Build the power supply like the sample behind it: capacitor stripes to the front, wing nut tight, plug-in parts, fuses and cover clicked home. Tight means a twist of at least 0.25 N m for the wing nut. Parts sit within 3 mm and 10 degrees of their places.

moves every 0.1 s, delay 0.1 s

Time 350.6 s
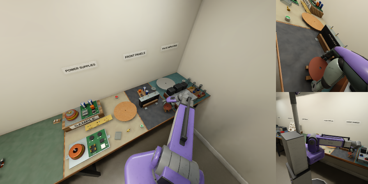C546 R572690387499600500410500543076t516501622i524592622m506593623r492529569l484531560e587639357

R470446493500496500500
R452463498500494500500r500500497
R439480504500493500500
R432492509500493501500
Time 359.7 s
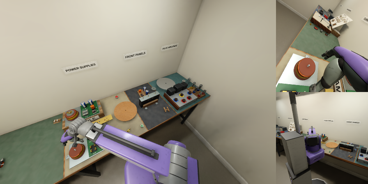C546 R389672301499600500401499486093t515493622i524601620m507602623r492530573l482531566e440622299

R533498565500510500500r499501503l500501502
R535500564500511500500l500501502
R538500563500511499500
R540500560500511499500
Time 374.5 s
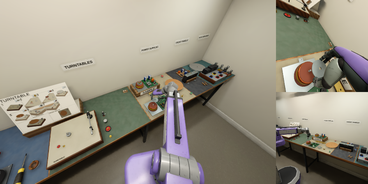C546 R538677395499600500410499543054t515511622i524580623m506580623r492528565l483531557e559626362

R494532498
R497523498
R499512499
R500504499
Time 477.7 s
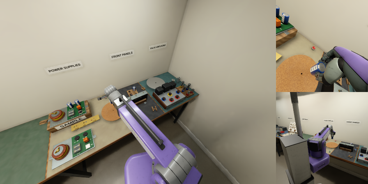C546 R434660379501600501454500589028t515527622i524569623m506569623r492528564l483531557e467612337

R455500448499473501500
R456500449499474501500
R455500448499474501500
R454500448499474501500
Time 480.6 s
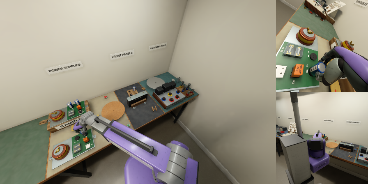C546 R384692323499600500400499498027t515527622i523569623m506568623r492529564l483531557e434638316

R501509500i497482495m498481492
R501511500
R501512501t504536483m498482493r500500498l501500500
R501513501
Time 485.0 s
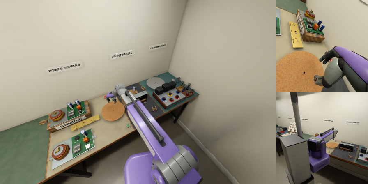C546 R436675389500600500407500536046t515517622i524578623m506578623r491531578l482532569e477624361

R543499553501511500500
R544499553501511500500
R544500554500510499500
R543500554500510499500
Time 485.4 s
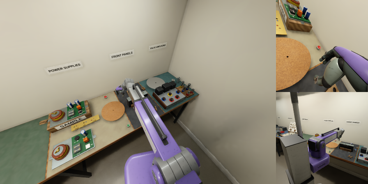C546 R453675411499600500413499549046t515517622i524578623m506578623r491531578l482532569e489624377

R542499553501510499500
R543499553501511500500
R543501552501510500500
R542505551501508500500
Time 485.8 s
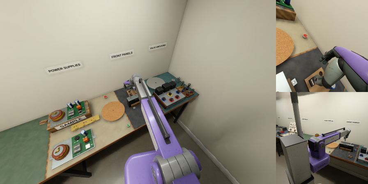C546 R470675433500600499421500561046t515517622i524578623m506578623r491531578l482532569e501624395

R537513546501506500500
R530520537
R519524522500502499500
R509522510
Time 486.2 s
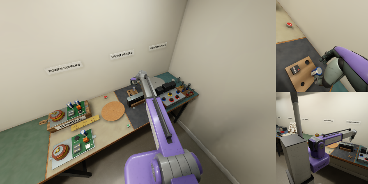C546 R485680452499600500426500567046t515517622i524578623m506578623r491531578l482532570e512629411

R502513501
R501504499501500500500
hold
hold
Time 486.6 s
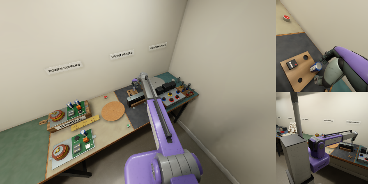C546 R487687454500600500427500568046t515517622i524578623m506578623r491531578l482532570e514634413

R500499499
hold
hold
R500498499
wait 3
R497503503
R494508508
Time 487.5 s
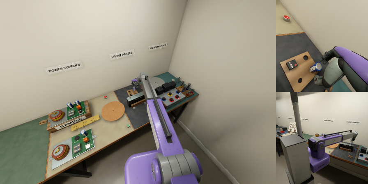C546 R487687454500600500427500568046t515517622i524578623m506578623r491531578l482532570e514634413

R493514510
R494518509
R497517504
R499513501
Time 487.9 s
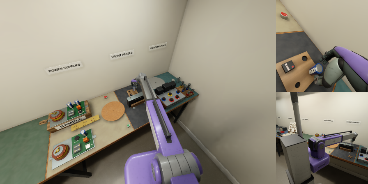C546 R484692458500600500427500568046t515517622i524578623m506578623r491531578l482532570e511639417

R501506499
hold
hold
hold
hold
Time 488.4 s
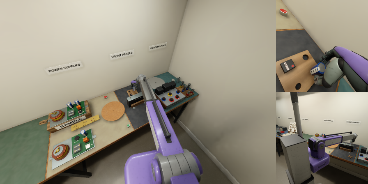C546 R484696458500600500427500568046t515517622i524578623m506578623r491531578l482532570e511642417

hold
R501499500
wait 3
Rt500502500i500496500m500497500
R502499499t500504500i500495500m500495500
Rt500505500i500495500
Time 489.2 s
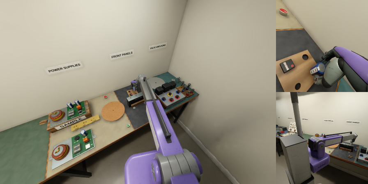C546 R484696459500600500427500568044t515518622i524577623m506577623r491531578l482532570e511642418

Rt500504500i500495500m500495500
Rt500504500i500495500m500495500
Rt500505500i500495500m500495500
Rt500505500i500494500m500495500
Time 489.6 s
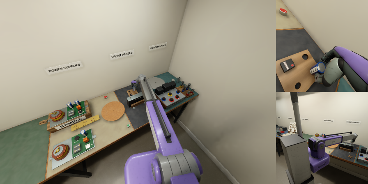C546 R484696459500600500427500568033t515523622i524570623m506570623r491531578l482532570e511642418

Rt500501500i500499500m500495500
Rt501504499i500497500m500499500
Rt501511497i499495499m500497499r500499497l500500499
Rt502517495i499493498m500495497r501499496l501499496
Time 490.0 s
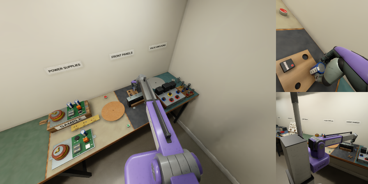C546 R484696459500600500427500568030t515523623i524569623m506568623r491531578l482532569e511642418

Rt501513497i499494499m500495498
Rr500499496l502500496
Rt501511497i499493499r500499496l501500496
Rr500499496
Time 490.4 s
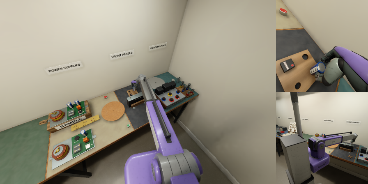C546 R484696459500600500427500568029t515525622i524569623m506568623r492530574l483531565e511642418

R500492499r500499496l501499496
R500481499r500499496l501500496
R499466497
R497452494r500499496l500500497
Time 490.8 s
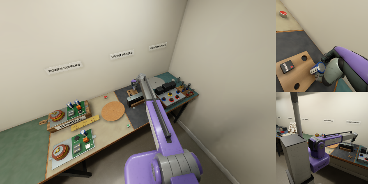C546 R484691458500600500427500568029t515525622i524569623m506568623r492529570l484531560e511640417

R489447484500499500500t501513496m500494498r500499496
R478452470500498500500t501514496i499492498r500500496
R467466457500497500500t502516495i499491498m500493497r500500497
R461481450500496500500r500500497
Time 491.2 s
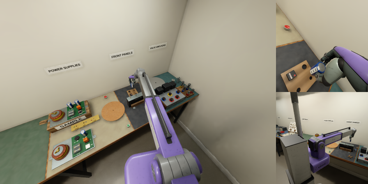C546 R478672450500600500426500567028t515525622i524569623m506568623r492528566l484531557e507623412

R459492447500495500500
R457496446500495501500m500493498
R458498446499495501500
R458499446499495501500
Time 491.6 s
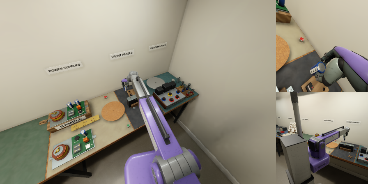C546 R461669429500600501422500562028t515525622i524569623m506568622r492528565l483531557e494619393

R459499446499495500500
R458499445500495500500
R458499446500495500500
R458499446500495501500
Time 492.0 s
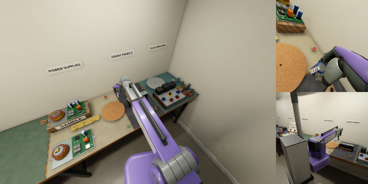C546 R443669407501600501418500557028t515525622i524569623m506568623r492528565l483531557e481619374

R458499446499495501500
R458498446499495501500
R458498446499495501500
R459499446500495500500
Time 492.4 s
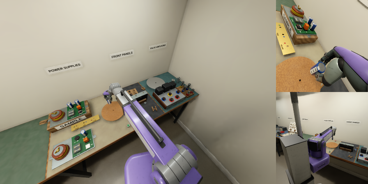C546 R426669385500600500414500551028t515525622i524569623m506568623r492528565l483531557e468619356

R458499446500495500500
R457499445499495501500
R458498446499495501500
R459499447499495501500
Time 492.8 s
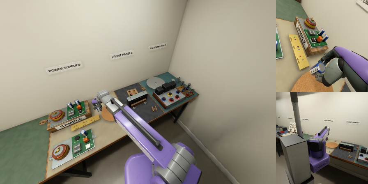C546 R409669363500600500411500545028t515525622i524569623m506568623r492528565l483531557e455619339

R458499447500495501500
R458499447500495500500
R458499446499495500500
R458500446499495501500
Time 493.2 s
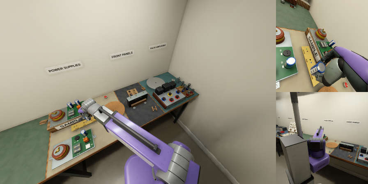C546 R391669342501600501408500539028t515525622i524569623m506568623r492528565l483531557e442619323

R459506448499496501500
R461515450500496501500
R467528458500497501500
R478540471
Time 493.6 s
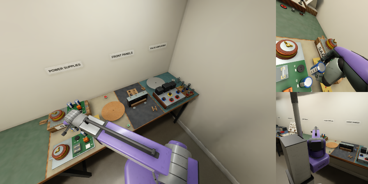C546 R375674321500600501406500533028t515525622i524569623m506568623r492528565l483531557e427622307

R490542486499499500500
R497535495
R500521500
R501509501
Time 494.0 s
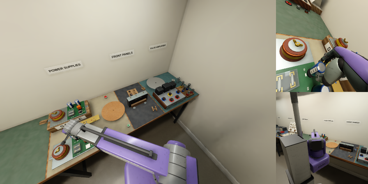C546 R370689315501600500405501532028t515525622i524569623m506568623r492528565l483531557e422635301

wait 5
R501499501
hold
Rt503515496r500501498
hold
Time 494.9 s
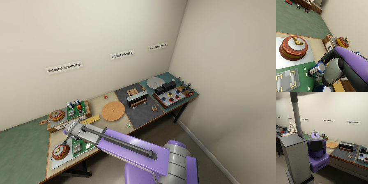C546 R370690315500600500405500532028t515525622i524569623m506568623r492528565l483531557e422637302

hold
R502502501
R502506501500501501500
R502505501
